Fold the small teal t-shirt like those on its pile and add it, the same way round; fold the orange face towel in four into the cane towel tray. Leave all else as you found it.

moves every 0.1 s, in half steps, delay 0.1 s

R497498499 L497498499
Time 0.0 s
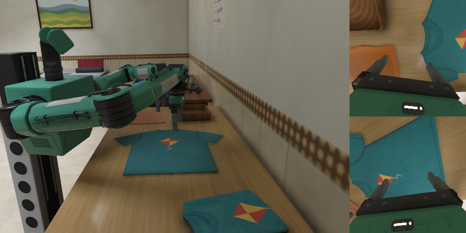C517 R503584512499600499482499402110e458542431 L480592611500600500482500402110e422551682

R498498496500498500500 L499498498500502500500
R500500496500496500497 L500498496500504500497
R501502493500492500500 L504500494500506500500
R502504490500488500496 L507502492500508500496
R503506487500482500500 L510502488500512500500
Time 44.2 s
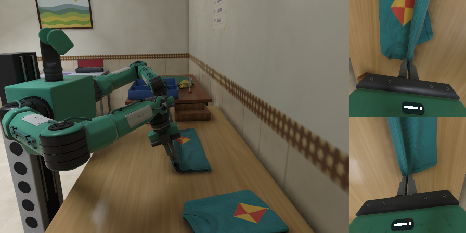C517 R499607475531595501595468505004e435555393 L494605584531595501405532495005e443544670

R474520497500500491500 L474522497501502493500
R476520497500500491500 L472522498501500493500
R479518497501500493500 L475520499500500491500
R479518497499500494500 L477518498501500493500
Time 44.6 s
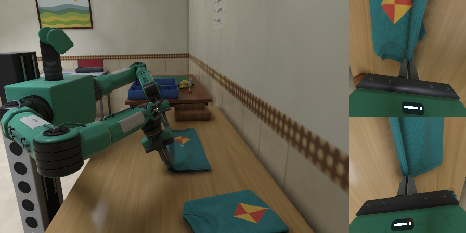C517 R494612475537593502593463505004e432557390 L489611584537593501407537496005e442545671

R481516498499500494500 L481516498502500495500
R486512498500500496500 L486512498500500496500
R490508498501500497500 L488508499500500496500
R493504499 L491504500
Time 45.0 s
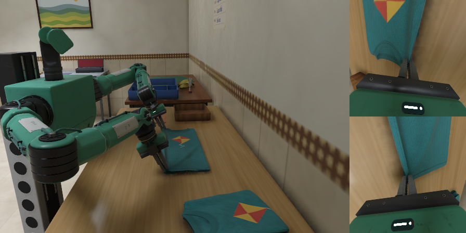C517 R490615475541591502591459504004e430560388 L485614584541591502409541496005e442548672

hold
R497500499
hold
hold
R497498499499500498518 L497498499500500500517
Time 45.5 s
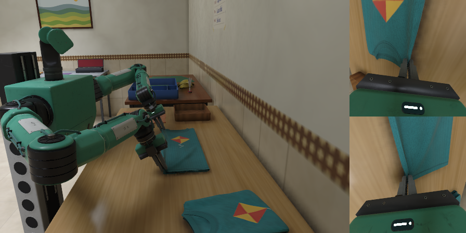C517 R489616475542591502591458505004e430560388 L484615584542591502409542496005e441548672

hold
hold
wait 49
R497496499 L497496499
R497492499501500502500 L496494500
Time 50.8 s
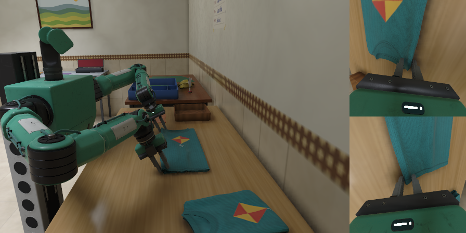C517 R489616475542591502590458505022e430560388 L484615584542591502409542496022e441548672

R496488500 L494488501
R495486498 L494484501501500502503
R495482498499500503500 L494482501499500503500
R495480498499500503503 L493480499499500503500
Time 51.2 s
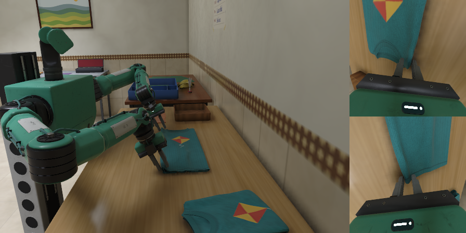C517 R489614475541591502591458505022e429559388 L483613584541591502409541496025e441548672

R494478501500500504500 L493478499500500504500
R493476499500500504503 L495476498
R493476499500502504500 L496476497500502504500
R491478500501506506500 L496478497501506506504
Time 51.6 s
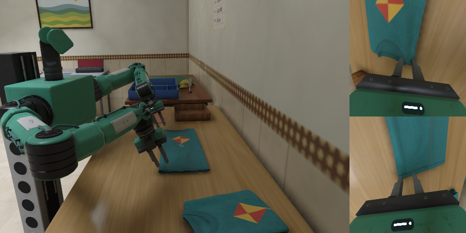C517 R488610475539592502592461505027e430557388 L482609584539592501408539496025e440546673

R493480504503514510500 L502480495503514510500
R494484510505522513503 L506482490504520512505
R496486513505526513500 L512484485505524513500e517478485
R496486518505526513500 L518484482505526513500
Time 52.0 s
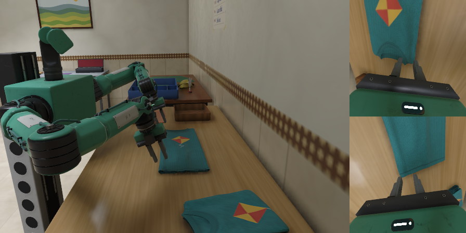C517 R487606476532595500595468495030e432555390 L483605583533595500406532505031e440545672

R497484524505526513500e529484530 L524484477505526513500
R498484528505526513503 L528484475505526513503
R498486532505526513500 L531486473505526513500
R499488534505526515500 L535486471505526513500
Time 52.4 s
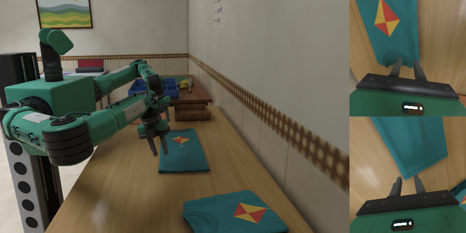C517 R487603481522597498594478475033e438552396 L488602578522597498406522525034e446540667

R497490535505524515500 L536488469505526513500e545478457
R498490537505524513503 L536490469505526513503e545478455
R499492538505526513500 L536490469505526513500e544482453
R499494538505526513500 L534492469505526513500
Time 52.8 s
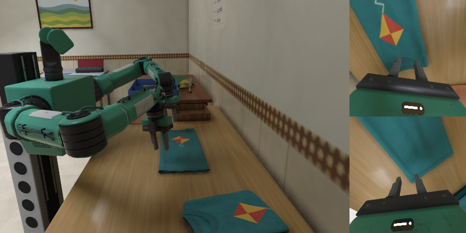C517 R487601488511599498590489457036e444550404 L496600572511599498411511543037e455536659

R499494538505526513500 L531494469504526512500
R498496537504526512504 L528496470504526512504
R499498534504526507500 L526498471502526508500
R499498534502528504500 L524498472501526502500
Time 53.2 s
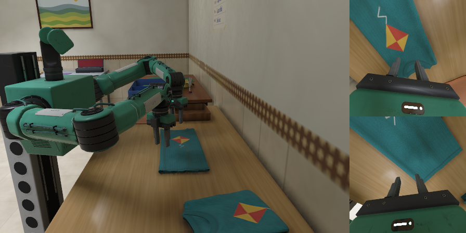C517 R487600497501600499580499440040e450551411 L503599566501600500420501560041e463534649

R499498534500528500500 L523498470499528498500
R500500536500528500503 L522498469499528498503
R500500536502528499500 L524500468499528498500e524496463
R498500537502528499500 L524500468500528500500
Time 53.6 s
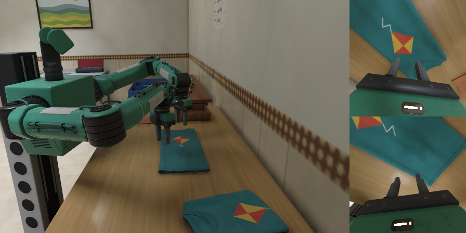C517 R487600505500600500566500425043e453550418 L509599560499600500434500575044e468534643

R499500538500528500500 L523500466500528500500
R499500538500528500503 L520502465499528498503
R498502541500528500500 L520504465499528498500
R498502541500528500500 L520504463500528500500
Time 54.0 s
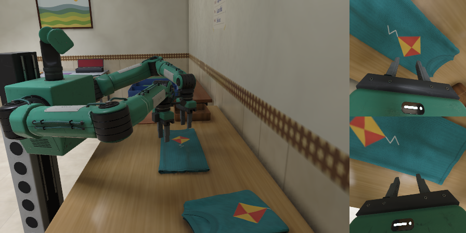C517 R488600513500600500549500413046e457550425 L515600553499600500452500588047e473534635

R498502541500528500500 L521504462500528500500
R498504541502528499503 L521504462499528498503
R498504541502526499500e512496537 L518506464499526498500e518504460
R499504538500524500500 L516506465499524498500
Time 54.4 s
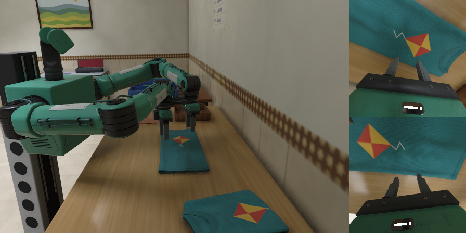C517 R488601522500600500529500404049e460550433 L520601545499600500471500596050e478536627

R499504534500522500500 L513504469499522498500
R497504530500520500500 L511506472500520500500
R498504523502516499500 L509506478502516499500
R498504519502512499503 L506504481502512499503
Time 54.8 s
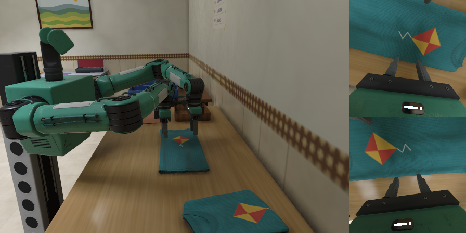C517 R488603530499600500513500401049e462549440 L523603539499600500488500599050e480537620

R497502513500510500500 L504502487499508498500
R496500511500506500500 L502500490499506498500
L500500496500504500500
L498498496
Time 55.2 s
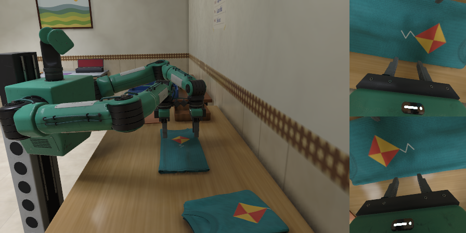C517 R488604533499600500505500400052e463550443 L524604536500600500495500600053e482538617

hold
hold
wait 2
R497504499 L497504499
R497512499 L497512499
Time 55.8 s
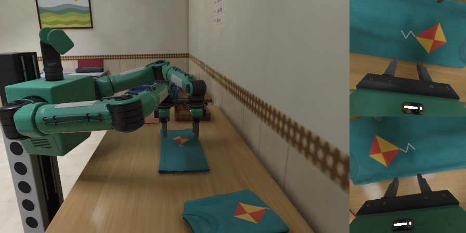C517 R488604533499600500505500400052e463550443 L525604535500600500496500600053e482538617

R497522499 L498520501
R498528501 L498526501
R496530500 L497528499e504512496
R496528500 L497528499e503508496
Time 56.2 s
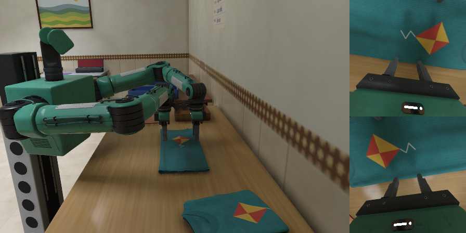C517 R488608534499600500505500400052e463552444 L525608536500600500496500600053e482540617

R497528499 L497528499
R496530500 L498528501
R497524499 L498522501
R497514499 L497514499
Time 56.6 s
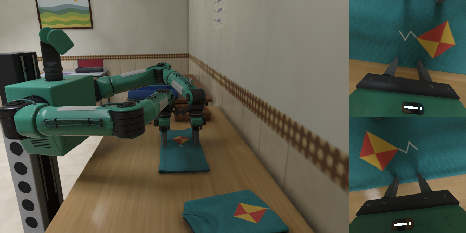C517 R487615534499600500505500400052e463556444 L525614536500600500496500600053e483542617

R497506499499500498497 L497506499
L497500499500500500497
hold
L499498498500500500490
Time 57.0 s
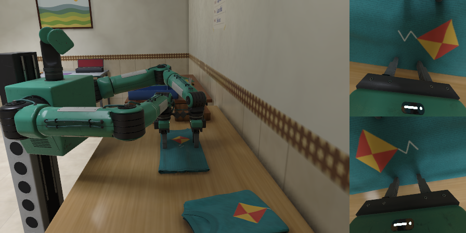C517 R487617534500600500505500400049e463557444 L524617536500600500496500600052e483544617

hold
L497498499500500500510
hold
R497498499500500500503
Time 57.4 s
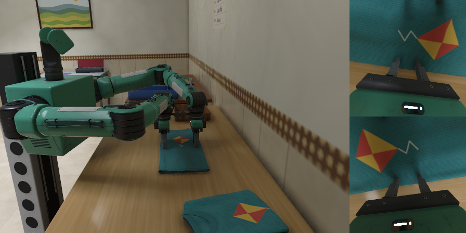C517 R487617534500600500505500400049e463557444 L525617536499600500496500600051e483544617

hold
hold
R499502498500500500497 L497500499
R499506498 L497504499
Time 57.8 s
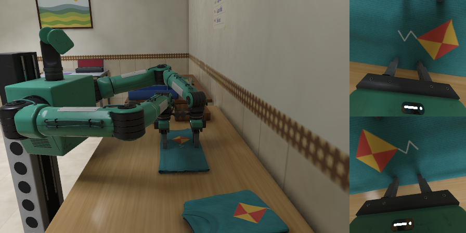C517 R487617534500600500505500400052e463557444 L525617536499600500496500600052e483544617

R497506499 L497508499
R497506499 L499508498
R497506499 L497508499
R499506498
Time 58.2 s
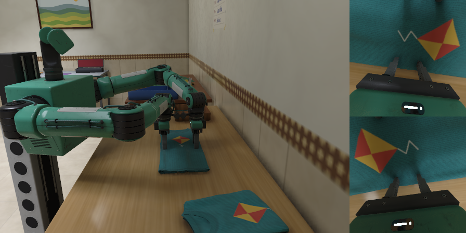C517 R487618534500600500505500400049e463558444 L525618536500600500496500600052e483544617

R499506498500500500503
L497508499500500500500
hold
R499506498500500500497 L497506499500500500497
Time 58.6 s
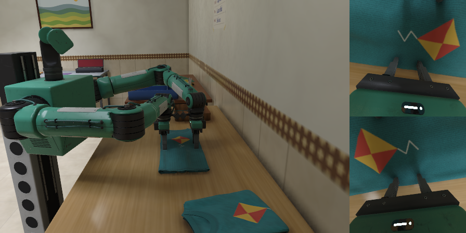C517 R487618534500600500505500400051e463558444 L525618536500600500496500600052e483544617

hold
hold
L497508499500500500497
hold
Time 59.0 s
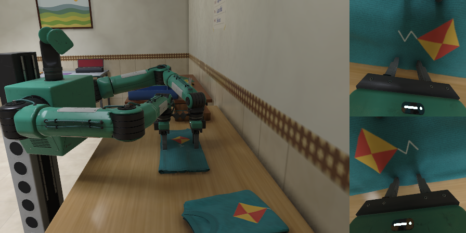C517 R487618534500600500505500400049e463558444 L524618536500600500496500600049e483544617

hold
R499504498501500502496 L498506501501500502497
hold
R499506498 L499508498
